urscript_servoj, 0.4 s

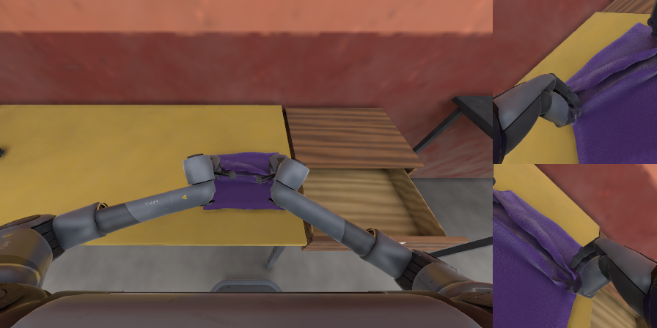R joints 14 36 -48 113 -2 -71 60, 526 -109 227, 8 -2 -100, 100 3 8, 27, tips 17 25 123, 25 68 124, 6 68 124, -15 69 121. L joints 29 50 -63 117 11 -73 78, 515 115 232, -1 0 -100, -100 -4 1, 0, tips 17 -43 121, 25 -58 124, 6 -59 124, -13 -55 121. Torso joints 686. Base. Head 0 53. Camera 125 0 822, 61 0 -80, 0 -100 0
servoj([0.2431, 0.6252, -0.8428, 1.9738, -0.0319, -1.2320, 1.0403]) # right
rq_move(184) # right
set_thumb([0.017, 0.025, 0.123]) # right
set_index([0.025, 0.068, 0.124]) # right
set_middle([0.006, 0.068, 0.124]) # right
set_ring([-0.015, 0.069, 0.121]) # right
servoj([0.5039, 0.8747, -1.0978, 2.0503, 0.1995, -1.2676, 1.3561]) # left
rq_move(255) # left
set_thumb([0.017, -0.043, 0.121]) # left
set_index([0.025, -0.058, 0.124]) # left
set_middle([0.006, -0.059, 0.124]) # left
set_ring([-0.013, -0.055, 0.121]) # left
set_torso([0.686])
set_base([0.000, 0.000, 0.0000])
set_head([-0.0007, 0.9200])

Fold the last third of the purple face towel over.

servoj([0.2229, 0.6207, -0.8558, 1.9505, -0.0862, -1.1861, 1.0642]) # right
rq_move(156) # right
set_thumb([0.017, 0.019, 0.123]) # right
set_index([0.025, 0.074, 0.124]) # right
set_middle([0.006, 0.074, 0.124]) # right
set_ring([-0.015, 0.074, 0.121]) # right
set_thumb([0.020, -0.065, 0.111]) # left
set_index([0.024, -0.043, 0.118]) # left
set_middle([0.006, -0.052, 0.121]) # left
